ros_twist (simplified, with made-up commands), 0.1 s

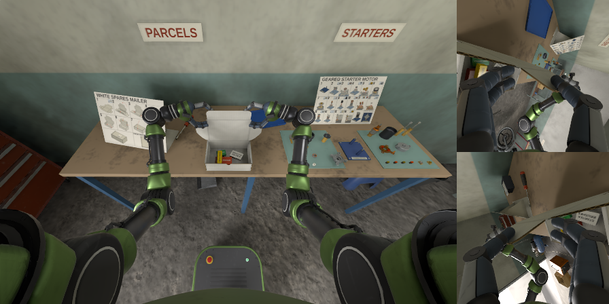R 687 -102 1104, 29 79 -55, -27 -48 -84, 58, tips 0 -38 145, 12 38 147, -12 37 147. L 688 99 1104, 27 -79 -54, 26 -48 84, 58, tips 0 38 145, 12 -37 146, -12 -37 146. Base. Head 0 53. Camera 109 0 1589, 60 0 -80, 0 -100 0

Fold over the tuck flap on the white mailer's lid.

right_twist: {linear: {x: -0.016, y: 0.004, z: -0.011}, angular: {x: -0.07, y: -0.62, z: 0.03}}
right_gripper: {position: 0.058}
right_thumb: {thumb_x: 0.000, thumb_y: 0.000, thumb_z: 0.000}
right_index: {index_x: 0.000, index_y: 0.000, index_z: 0.000}
right_middle: {middle_x: 0.000, middle_y: 0.000, middle_z: 0.000}
left_twist: {linear: {x: -0.017, y: -0.002, z: -0.010}, angular: {x: 0.14, y: -0.54, z: -0.02}}
left_gripper: {position: 0.058}
left_thumb: {thumb_x: 0.000, thumb_y: 0.000, thumb_z: 0.000}
left_index: {index_x: 0.000, index_y: 0.000, index_z: 0.000}
left_middle: {middle_x: 0.000, middle_y: 0.000, middle_z: 0.000}
cmd_vel: {linear: {x: 0.000, y: 0.000}, angular: {z: 0.00}}
head: {pan: 0.00, tilt: 0.00}
